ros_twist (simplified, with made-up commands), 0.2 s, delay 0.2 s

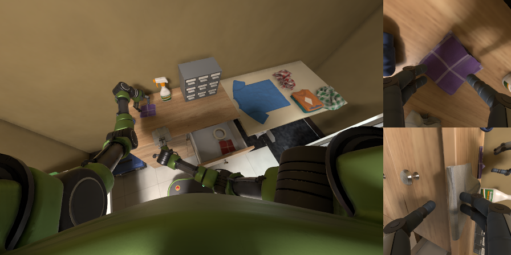R 434 170 149, 84 24 -49, 47 14 87, 41, tips 0 -29 145, 12 29 146, -12 29 147. L 707 309 228, 0 -1 -100, 71 -70 0, 68, tips 0 43 145, 12 -42 146, -12 -42 146. Base. Camera 97 -3 1015, 45 -4 -89, -8 -100 0

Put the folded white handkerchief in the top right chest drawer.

right_twist: {linear: {x: 0.010, y: 0.000, z: 0.016}, angular: {x: 0.04, y: -0.10, z: 0.00}}
right_gripper: {position: 0.030}
right_thumb: {thumb_x: 0.000, thumb_y: 0.026, thumb_z: 0.000}
right_index: {index_x: 0.000, index_y: -0.015, index_z: 0.002}
right_middle: {middle_x: 0.000, middle_y: -0.016, middle_z: 0.000}
left_twist: {linear: {x: 0.000, y: 0.000, z: 0.000}, angular: {x: 0.00, y: 0.00, z: 0.00}}
left_gripper: {position: 0.067}
left_thumb: {thumb_x: 0.000, thumb_y: 0.000, thumb_z: 0.000}
left_index: {index_x: 0.000, index_y: 0.000, index_z: 0.000}
left_middle: {middle_x: 0.000, middle_y: 0.000, middle_z: 0.000}
cmd_vel: {linear: {x: 0.000, y: 0.000}, angular: {z: 0.00}}
